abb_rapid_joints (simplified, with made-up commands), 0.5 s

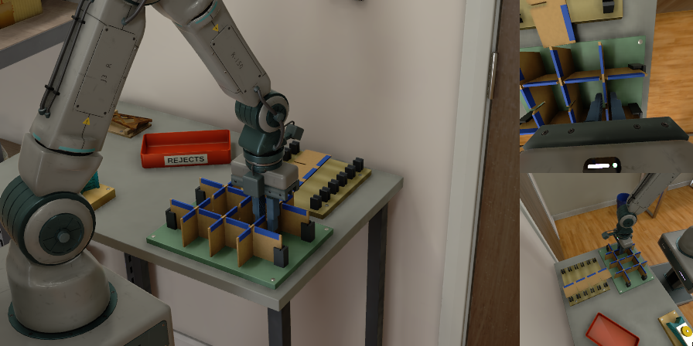R joints 14 22 4 127 -3 30 -18, 443 -73 42, 0 0 -100, 16 -99 0, 14. Torso joints 473. Base. Camera -489 -968 869, 62 61 -49, 68 -73 -4
MoveAbsJ [14.2,22.4,3.8,127.4,-2.6,30.0,-17.7], v10, fine, tool0;
g_MoveTo 14.3;
Set_torso [473.3];
Set_base [0.0,0.0,0.0];

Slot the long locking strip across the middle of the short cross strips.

MoveAbsJ [14.0,18.4,4.4,123.9,-2.0,37.5,-17.7], v100, fine, tool0;
Set_base [0.2,0.0,0.0];
